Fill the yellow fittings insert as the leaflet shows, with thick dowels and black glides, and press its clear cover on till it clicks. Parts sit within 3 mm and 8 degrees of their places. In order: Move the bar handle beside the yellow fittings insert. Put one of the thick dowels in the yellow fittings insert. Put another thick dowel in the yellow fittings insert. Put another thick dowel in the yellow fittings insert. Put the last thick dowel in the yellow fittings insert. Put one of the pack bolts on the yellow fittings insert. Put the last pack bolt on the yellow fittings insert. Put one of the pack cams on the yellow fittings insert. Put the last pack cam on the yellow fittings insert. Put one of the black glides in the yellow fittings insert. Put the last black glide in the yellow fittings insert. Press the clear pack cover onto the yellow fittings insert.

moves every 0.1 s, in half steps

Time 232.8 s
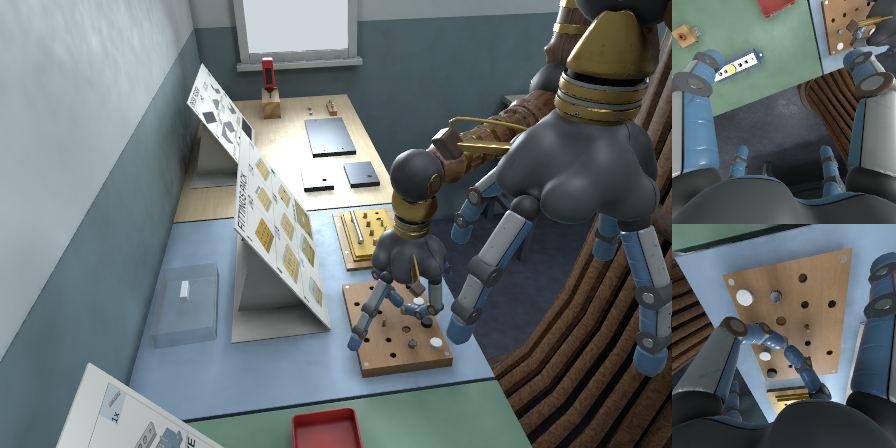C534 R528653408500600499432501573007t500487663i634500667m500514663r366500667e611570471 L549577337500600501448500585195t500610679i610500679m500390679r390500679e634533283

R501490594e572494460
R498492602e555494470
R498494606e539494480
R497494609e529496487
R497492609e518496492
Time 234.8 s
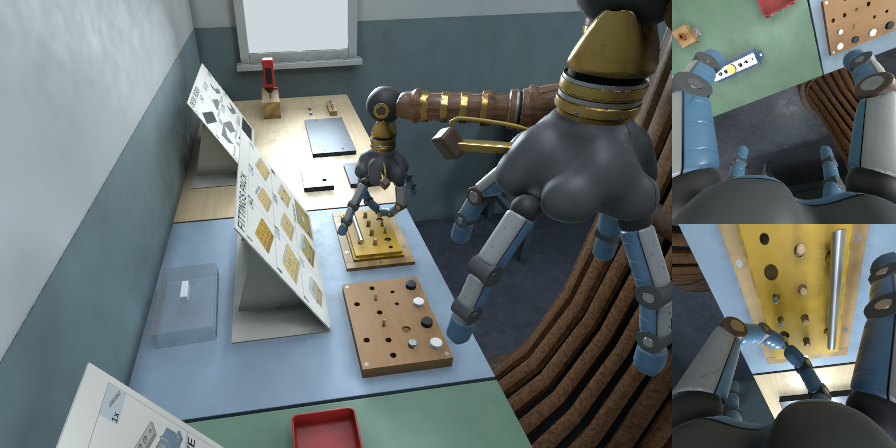C534 R524657496500600500431500573007t500487663i634500667m500514663r366500667e623570468 L549577337500600500448500585195t500610679i610500679m500390679r390500679e633533283

hold
R500500500
R500502500
R500506500
R500508500
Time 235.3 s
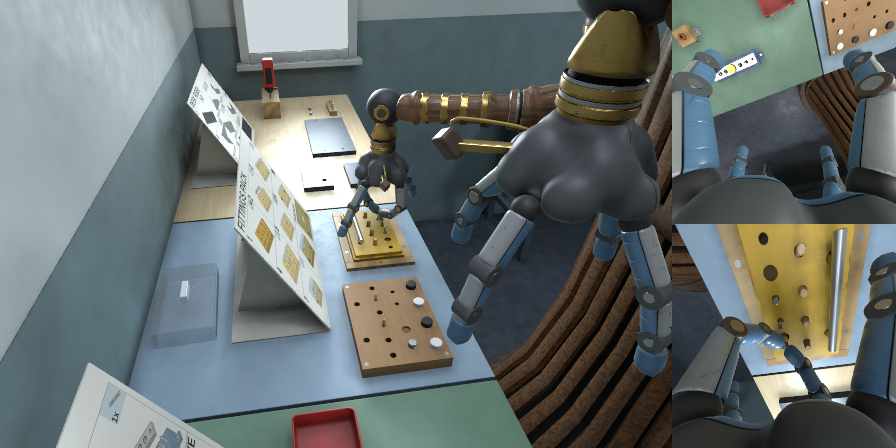C534 R524658496500600500431500573007t500487663i634500667m500514663r366500667e623570468 L549577337500600500448500585195t500610679i610500679m500390679r390500679e633533283

R500508500
R503508501
R503508501
R501506502
hold
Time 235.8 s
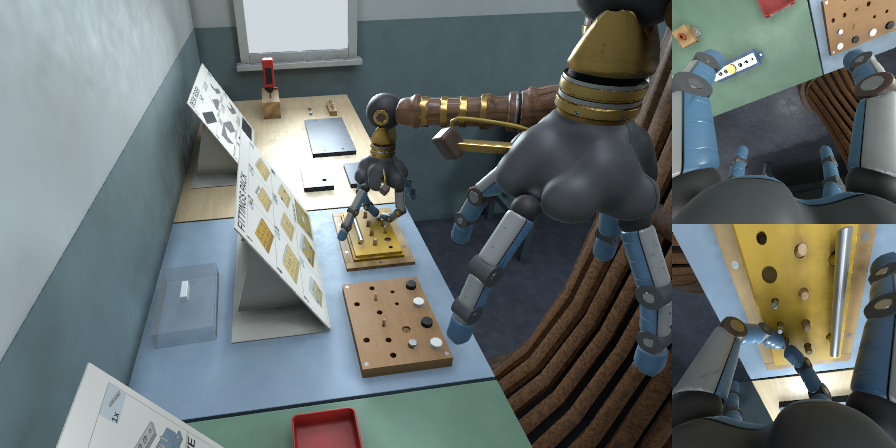C534 R524660495500600500431500573007t500487663i634500667m500514663r366500667e622570468 L549577337500600500448500585195t500610679i610500679m500390679r390500679e633533283

hold
hold
Rt500501499m500499499
Rt500499500m500499500
Rm500501500
Rt500498500m500502500
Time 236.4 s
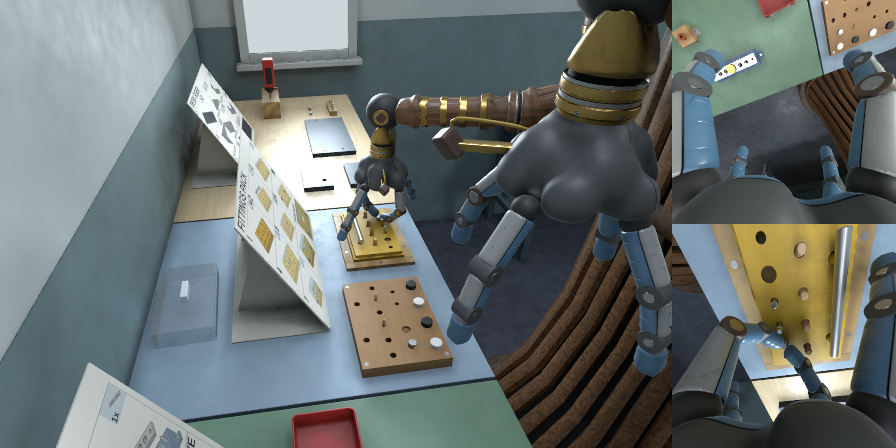C534 R524660495500600500431500573008t500486663i634500667m500514663r366500667e622570468 L549577337500600500448500585195t500610679i610500679m500390679r390500679e633533283

Rt500496500i503500498m500504500r497500498
Ri507500495r493500495
Ri509500493r491500494
Ri507500494r492500494
Rr495500496
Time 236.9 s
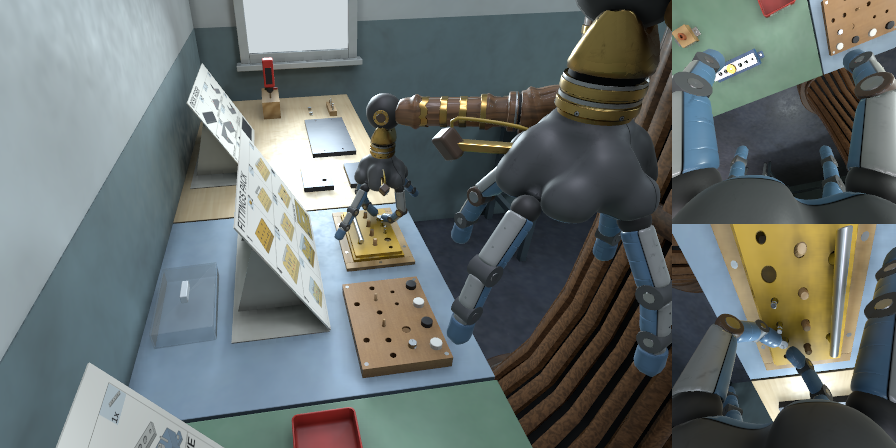C534 R524660495500600500431500573016t500482663i643500661m500517663r356500659e622570468 L549577337500600500448500585195t500610679i610500679m500390679r390500679e633533283

R503498501i503500497
R503490501i504500496r497500498
R501480502
R501470488499502498500i505500496r499500499
R505464467
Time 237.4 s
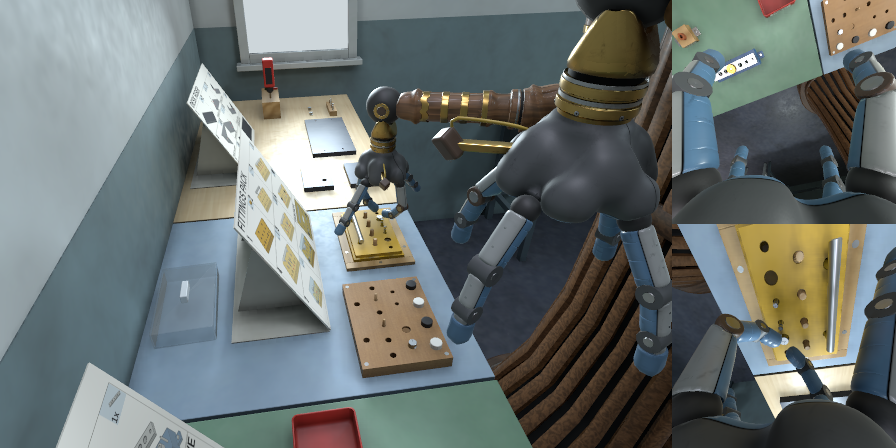C534 R524656494500600500432500573016t500482663i643500660m500517663r354500658e623570467 L549577337500600500448500585195t500610679i610500679m500390679r390500679e633533283

R504468441500502500500i503500497
R505482414
R508494397500502500500
R506498394e512494483
R506500394498502501500
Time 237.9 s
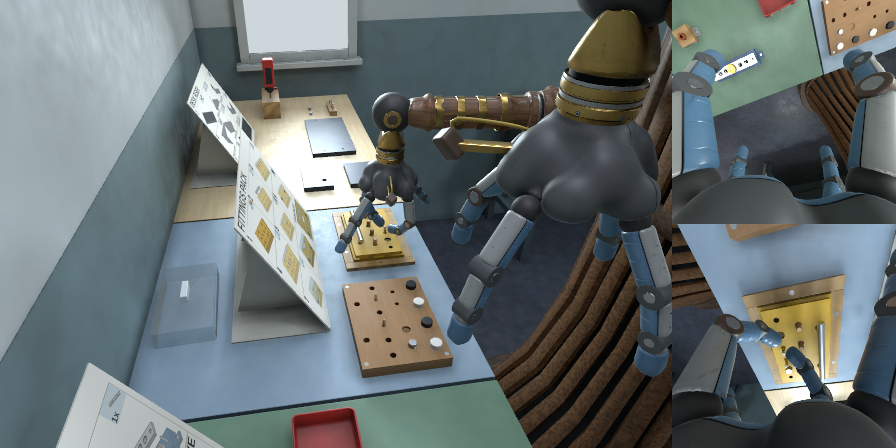C534 R525651467500600500433500575016t500482663i646500657m500518663r354500658e628568463 L549577336500600500448500585195t500610679i610500679m500390679r390500679e633533283

R506502394498504501500
R508502393
R506502394498502501500
R506502394498502501500
R506500394498502501500e478504504
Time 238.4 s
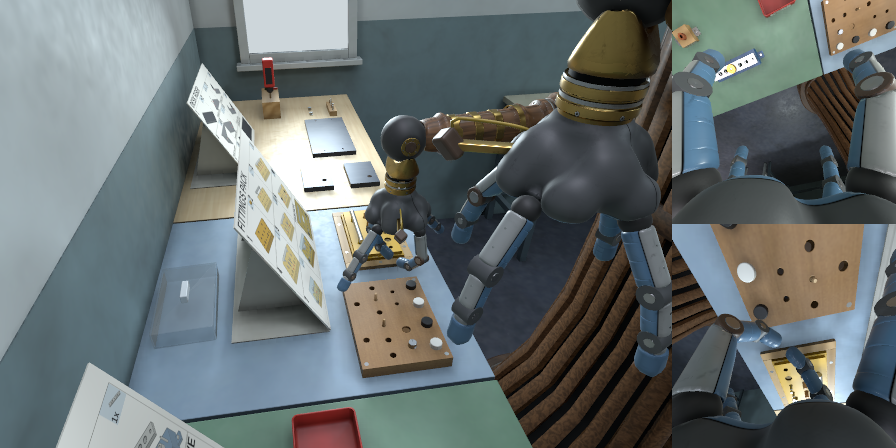C534 R527652437500600501436500577016t500482663i646500657m500518663r354500658e628568463 L549577337500600500448500585195t500610679i610500679m500390679r390500679e633533283

R506500394498502501500e470506507
R506502394497502499500e457508516
R505500401496502500500e445508525
R505500414e439506535
R503500421496502502500
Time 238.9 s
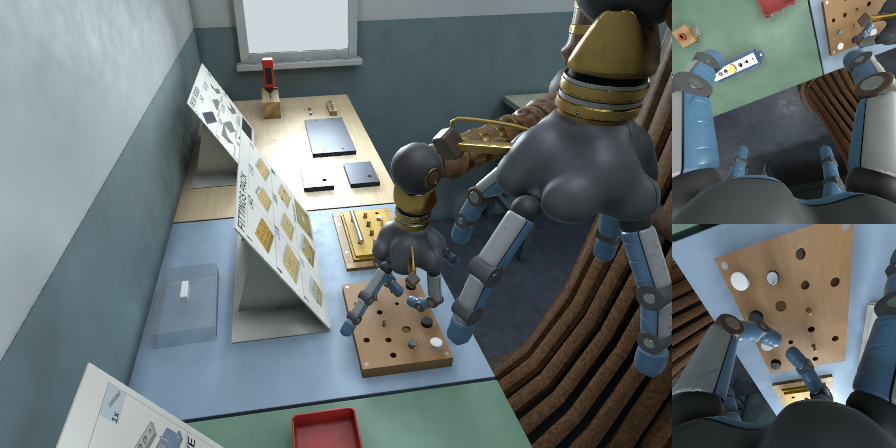C534 R529653409500600501437499578016t500482663i646500657m500518663r354500658e615570468 L549577336500600500448500585195t500610679i610500679m500390679r390500679e633533283

R504502432
R505504438
R504506441
R502512446497500497500
R501518455
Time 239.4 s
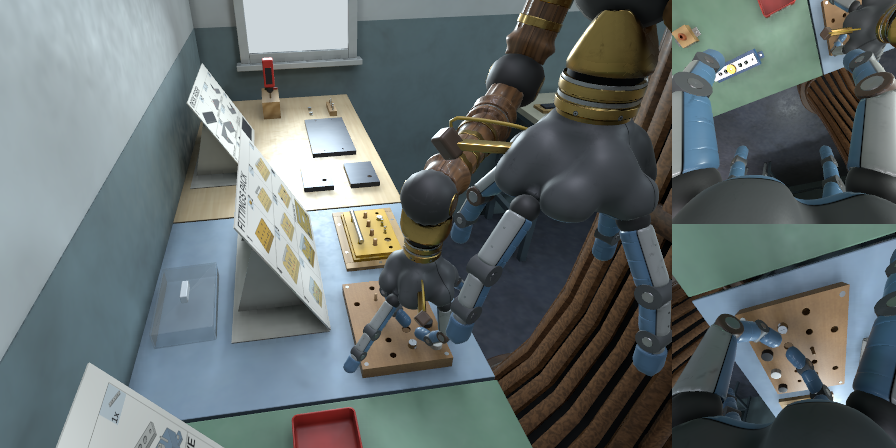C534 R530656393500600502438498579016t500482663i646500657m500518663r354500658e587568479 L549577337500600500448500585195t500610679i610500679m500390679r390500679e633533283

R500518476495502498500
R500518496e485496500
R500514504
R500510504
hold
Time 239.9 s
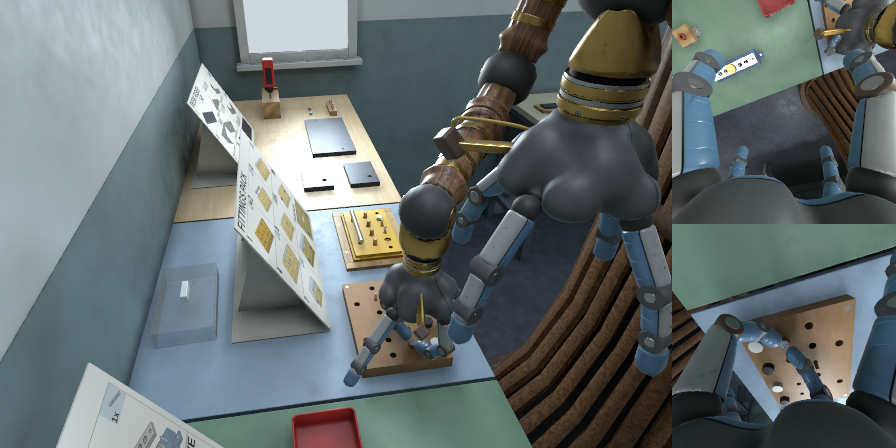C534 R530660391501600500439500579016t500482663i646500657m500518663r354500658e583567478 L549577337500600500448500585195t500610679i610500679m500390679r390500679e634533283

hold
hold
hold
Rt500504500m500496500
R500498504t500505500m500495500
Rt500505500m500495500
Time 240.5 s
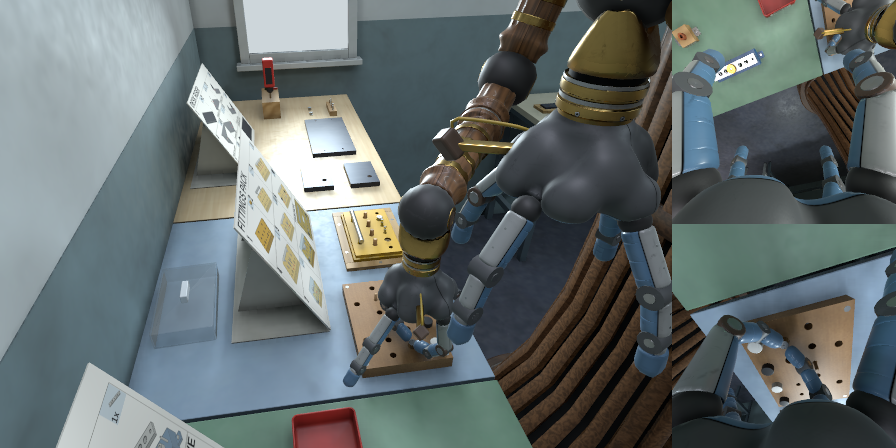C534 R530660391501600500439501579010t500485663i646500657m500515663r354500658e583567478 L549577336500600500447500585195t500610679i610500679m500390679r390500679e634533283

Rt500505500m500494500
Rt500501499m500498499
Rt500502498i496500504m500497497r503500503
Rt500502497i493500506m500497496r505500504
R501498502i493500506r505500504
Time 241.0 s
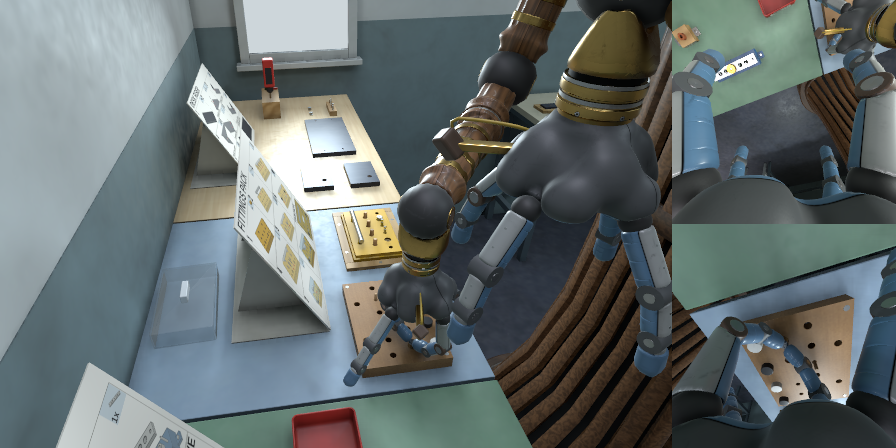C534 R530660391501600500439501579007t500486663i643500660m500513663r357500660e583567478 L549577337500600500448500585195t500610679i610500679m500390679r390500679e634533283

R501484502i496500503m500497498r504500503
R502468508i496500503r506500504
R503466530i496500503r506500505e548512500
R502474552i496500503m499497498e585518489
R502484567501500502500e601516476
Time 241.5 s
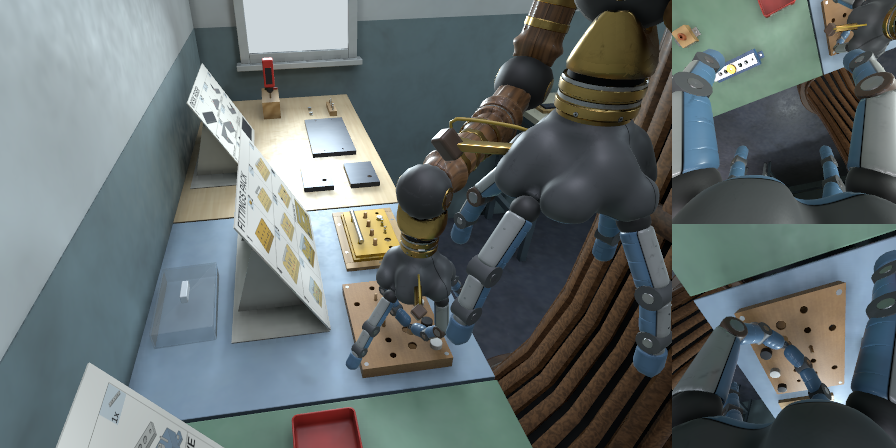C534 R529653396501600499439502579007t500487663i636500666m501513663r364500666e595569477 L549577337500600501448500585195t500610679i610500679m500390679r390500679e634533283

R501492574e600510467
R500496581i498500501r499500499e588502462
R502500591e580496463
R498500602e568494466
R500500606r501500500e554494473
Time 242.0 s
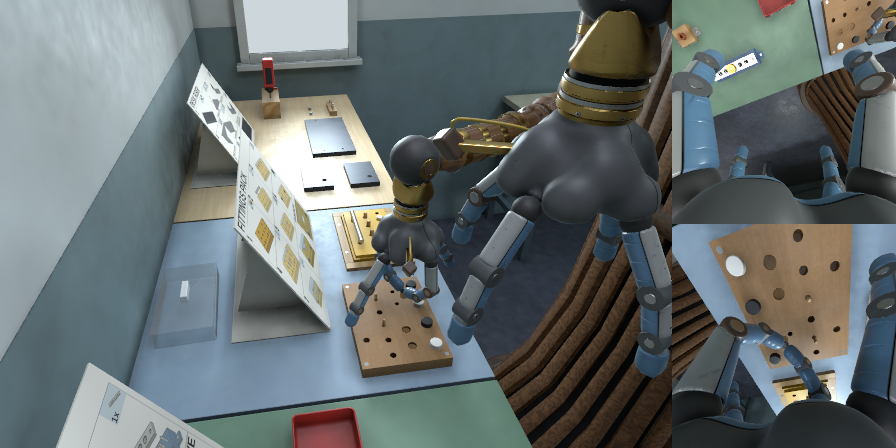C534 R529652416500600498438502579007t500487663i633500667m500514663r365500666e621570467 L549577336500600501447500585195t500610679i610500679m500390679r390500679e633533283

R500500606
R500500606
R499500604504500500500
R499500604
R498500602
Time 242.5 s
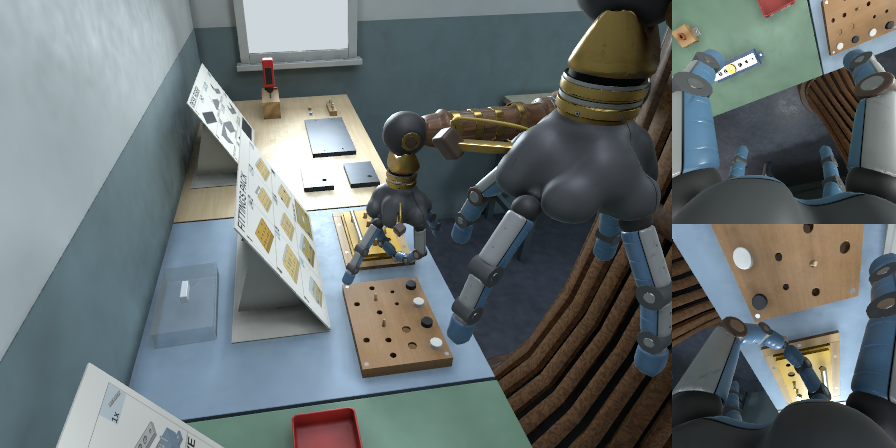C534 R528652447500600499438500579007t500487663i633500667m500514663r366500666e630568464 L549577337500600501448500585195t500610679i610500679m500390679r390500679e633533283

R500500595
R500500586
R499502575
R501506564
R501514550
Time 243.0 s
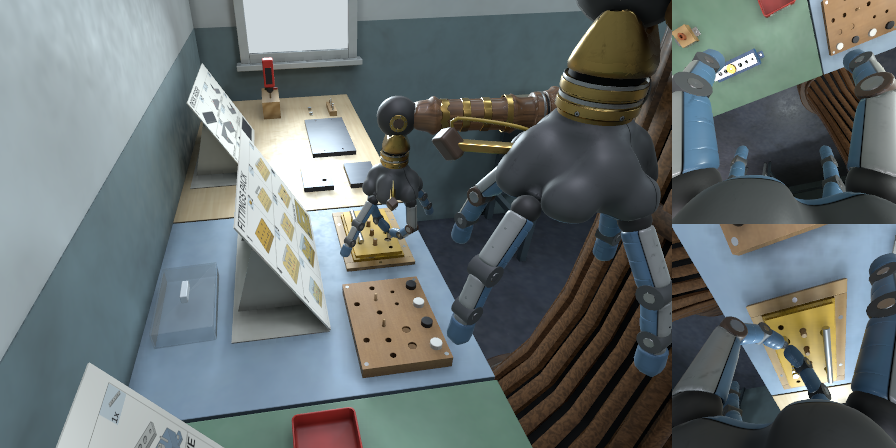C534 R527653469500600500438500579007t500487663i633500667m500514663r366500666e631568465 L549577337500600500448500585195t500610679i610500679m500390679r390500679e634533283

R501518535
R501518517
R502514504
hold
hold
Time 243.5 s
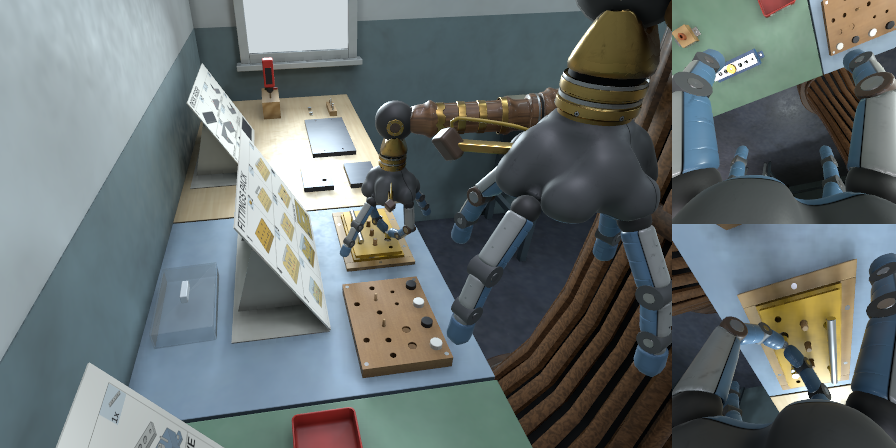C534 R527657473500600500438500579007t500487663i633500667m500514663r366500666e630569465 L549577337500600500448500585195t500610679i610500679m500390679r390500679e634533283

R501502502
R501506502
R501508502500498500500
R501508502
R501508502
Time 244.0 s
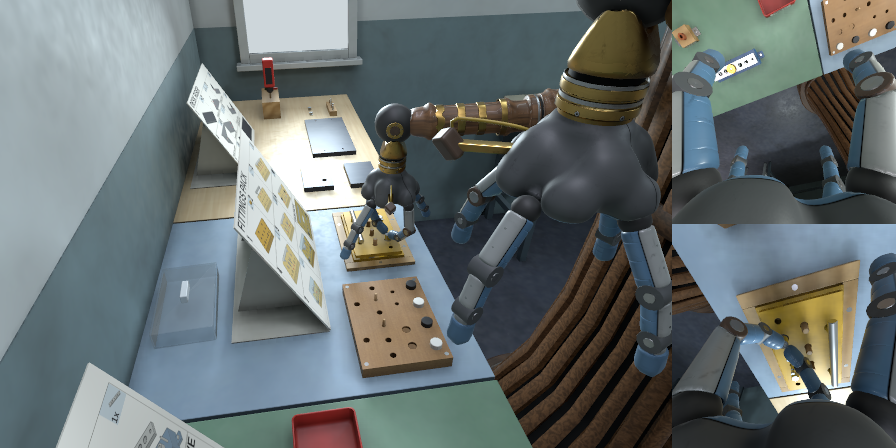C534 R527659473500600500438500578007t500487663i633500667m500514663r366500666e629569466 L549577337500600500448500585195t500610679i610500679m500390679r390500679e634533283

R501508502
R501506502
hold
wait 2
Rt500501499m500498499
Rt500499500m500499500
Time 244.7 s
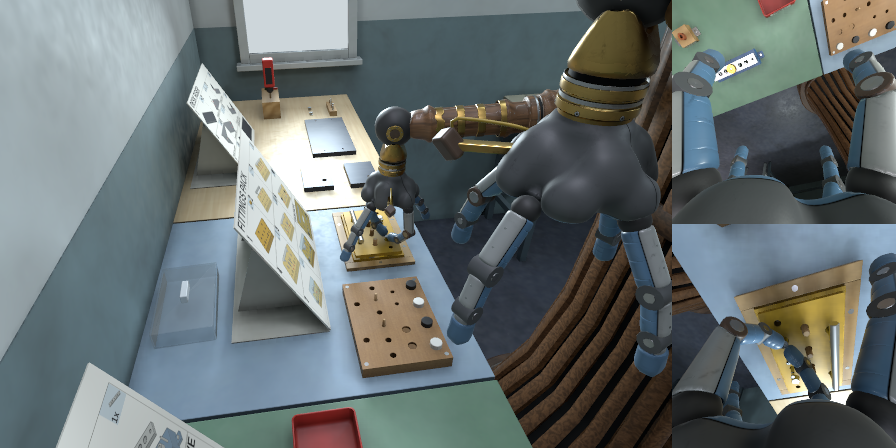C534 R527660473500600500438500578007t500487663i633500667m500514663r366500666e629569466 L549577337500600500448500585195t500610679i610500679m500390679r390500679e634533283

Rm500501500
Rt500498500m500502500
Rt500496500i504500498m500505500r497500498
Rt500493500i508500494m500508500r493500495
Ri509500493r491500493
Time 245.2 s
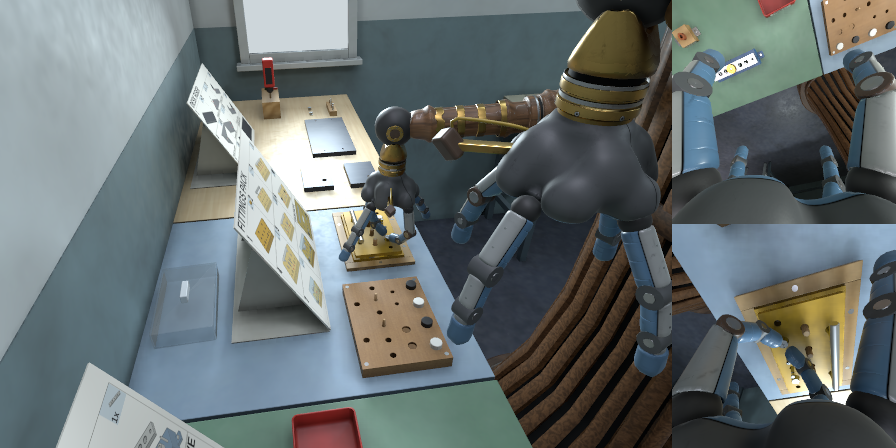C534 R527660473500600500438500578016t500482663i639500664m500518663r363500665e629569466 L549577337500600500448500585195t500610679i610500679m500390679r390500679e634533283

Rm500504500r492500494
Ri503500497r495500496
Ri505500496r497500498
hold
R501498502i509500492
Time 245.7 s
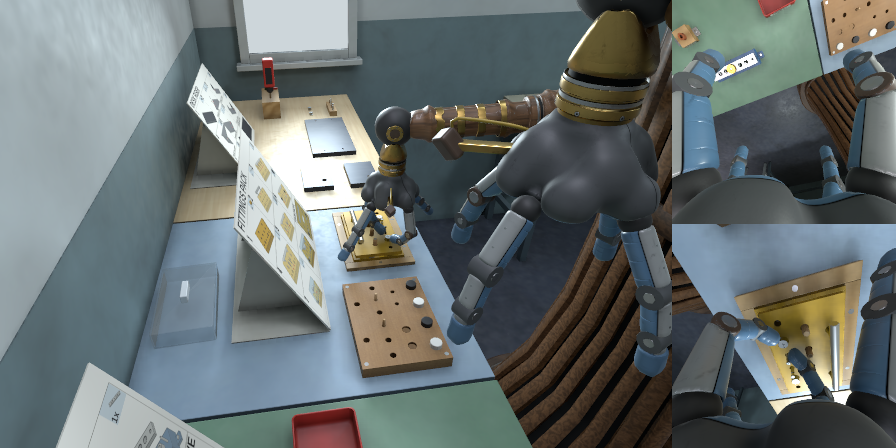C534 R527660473500600500438500578023t500478663i641500662m500522663r354500658e629569466 L549577337500600500448500585195t500610679i610500679m500390679r390500679e634533283

R501490502i505500496e498500492
R501480502i503500497
R505474487
R509474463500496500500
R513480437500492500500
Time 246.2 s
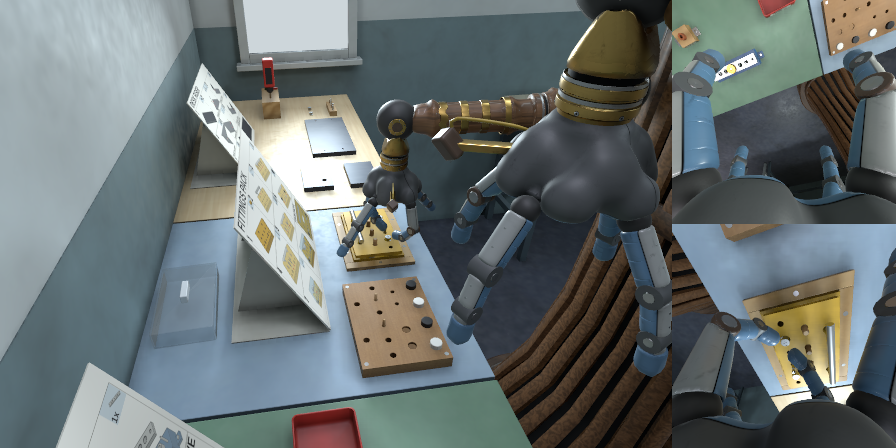C534 R528655469500600500437500578023t500478663i646500658m500522663r354500658e631568464 L549577337500600500448500585195t500610679i610500679m500390679r390500679e633533283

R516488416500490500500
R518494406498490501500
R519496403498488501500
R519500408500488500500
R516502416498490501500
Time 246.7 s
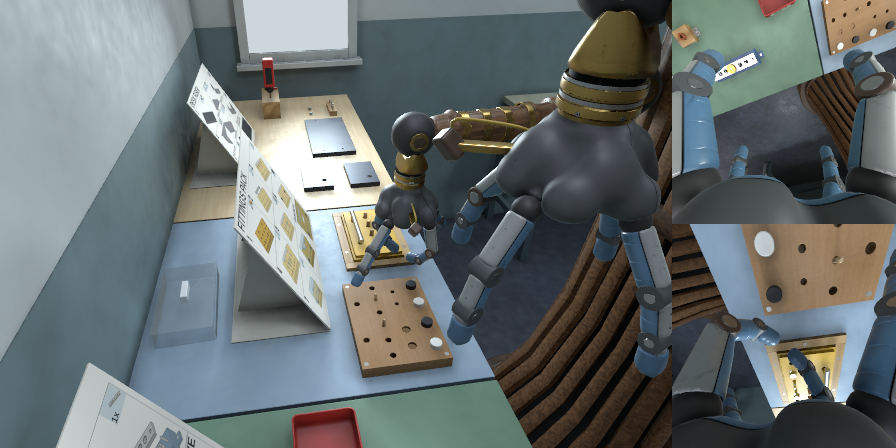C534 R533653444500600501429499571023t500478663i646500657m500522663r354500658e634568463 L549577336500600500447500585195t500610679i610500679m500390679r390500679e633533283

R514508430497492499500e494500496
R513514446497494499500
R508518465498496501500
R504520485
R502520499
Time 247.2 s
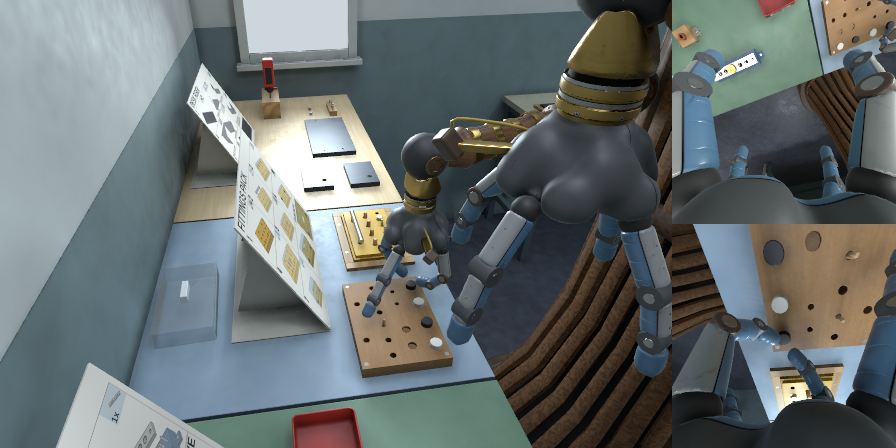C534 R535657430500600500426500567023t500478663i646500657m500522663r354500658e633568463 L549577336500600500448500585195t500610679i610500679m500390679r390500679e633533283

R502516504
R502510504
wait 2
R501498502
hold
Rt500505500m500495500
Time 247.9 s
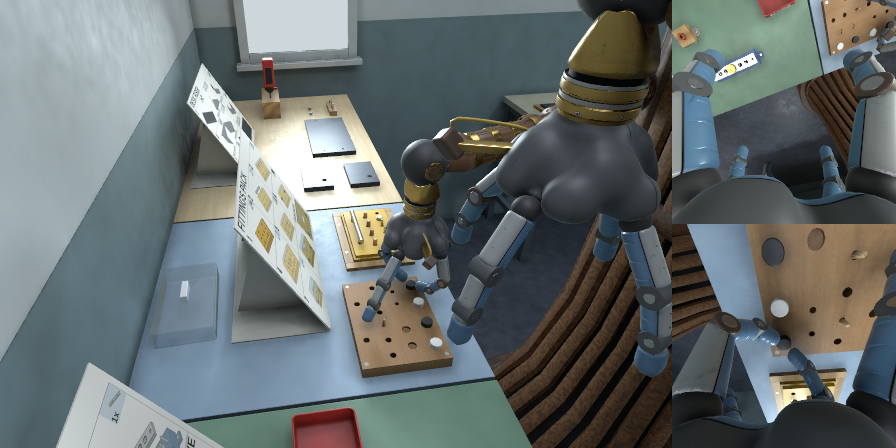C534 R535660430500600500426500567023t500478663i646500657m500522663r354500658e632568463 L549577336500600500447500585195t500610679i610500679m500390679r390500679e633533283

hold
Rt500505500m500495500
R501500502t500505500m500494500
Rt500503500m500498500
Rt500502498i498500502m500496497r501500501
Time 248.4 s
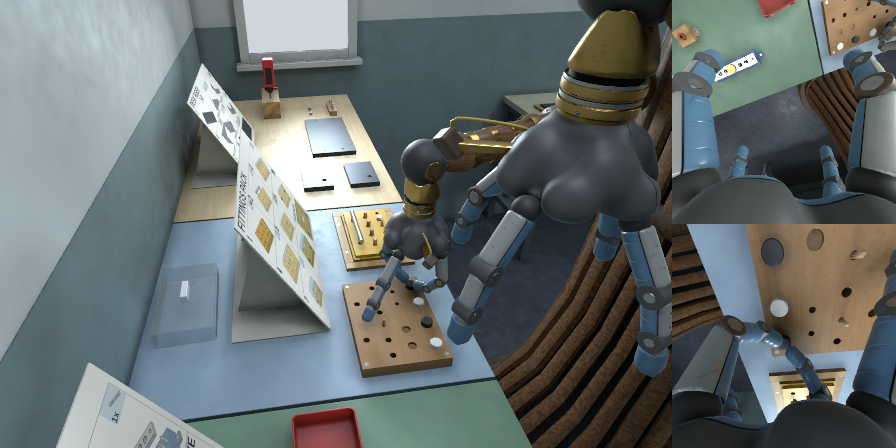C534 R535660430500600500426500567013t500484664i646500657m500517665r354500658e632568463 L549577337500600500448500585195t500610679i610500679m500390679r390500679e633533283

Ri493500506r504500503
Ri492500506r505500504
Ri493500505r505500504
Ri494500505r508500506
hold
